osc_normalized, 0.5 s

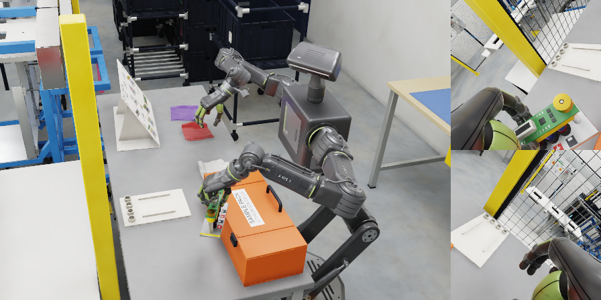R 393 -134 262, 14 2 -99, 98 16 14, 42, tips 15 18 124, 23 75 126, 6 75 125, -10 40 66, -22 39 59. L 470 340 260, 0 0 -100, -91 40 0, 26, tips 16 -29 124, 23 -70 126, 7 -70 125, -10 -43 56, -22 -42 51. Base. Camera 754 1515 1257, -21 -81 -55, -97 23 3

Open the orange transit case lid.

[0.000, 0.000, 0.000, 0.000, 0.000, 0.000, 0.12, 0.000, 0.000, 0.000, 0.000, 0.000, 0.000, 0.000, 0.000, 0.000, 0.000, 0.000, 0.000, 0.000, 0.000, 0.000, -0.001, -0.004, 0.001, 0.000, 0.000, 0.000, 0.77, -0.006, 0.000, 0.001, 0.006, 0.001, -0.003, 0.000, 0.000, 0.000, 0.000, 0.000, 0.000, 0.000, 0.000, 0.000, 0.000, 0.000, 0.000]
